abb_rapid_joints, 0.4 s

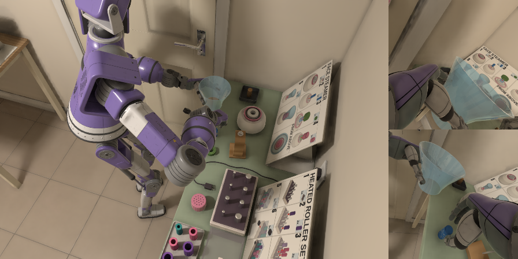R joints 72 60 -98 122 24 -44 55, 373 -139 61, 0 0 -100, 84 54 0, 34, tips 15 23 124, 24 71 125, 6 71 125, -10 41 65. L joints 3 26 -32 103 -51 -8 148, 410 35 62, 41 -87 -28, -90 -43 0, 92, tips 14 9 124, 21 -101 126, 4 -95 126, -12 -95 121. Torso joints 514. Base. Camera 119 -864 1156, 12 56 -82, 97 -25 -2
T_ROB_R: MoveAbsJ [71.9,60.0,-98.2,122.3,24.4,-43.5,54.9], vmax, fine, tool0;
T_ROB_R: g_MoveTo 33.6;
T_ROB_R: Set_thumb [14.7,22.7,123.9];
T_ROB_R: Set_index [24.0,71.3,125.0];
T_ROB_R: Set_middle [6.3,71.2,124.8];
T_ROB_R: Set_ring [-9.7,40.6,65.5];
T_ROB_L: MoveAbsJ [3.1,25.7,-31.5,102.7,-50.8,-8.3,148.3], vmax, fine, tool0;
T_ROB_L: g_MoveTo 92.1;
T_ROB_L: Set_thumb [14.4,8.9,123.8];
T_ROB_L: Set_index [20.7,-101.4,125.6];
T_ROB_L: Set_middle [3.6,-94.9,126.2];
T_ROB_L: Set_ring [-12.4,-95.3,121.4];
Set_torso [513.9];
Set_base [0.0,0.0,0.0];

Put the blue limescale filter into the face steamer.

T_ROB_R: MoveAbsJ [69.0,58.5,-98.0,119.2,21.3,-41.7,55.9], vmax, fine, tool0;
T_ROB_R: g_MoveTo 8.7;
T_ROB_R: Set_thumb [14.7,36.4,123.9];
T_ROB_R: Set_index [24.2,60.3,125.2];
T_ROB_R: Set_middle [6.3,59.7,125.0];
T_ROB_R: Set_ring [-9.7,40.7,65.0];
T_ROB_L: g_MoveTo 77.1;
T_ROB_L: Set_thumb [16.6,-11.3,127.1];
T_ROB_L: Set_index [20.7,-93.5,127.5];
T_ROB_L: Set_middle [3.6,-92.7,126.2];
T_ROB_L: Set_ring [-12.4,-95.1,121.4];
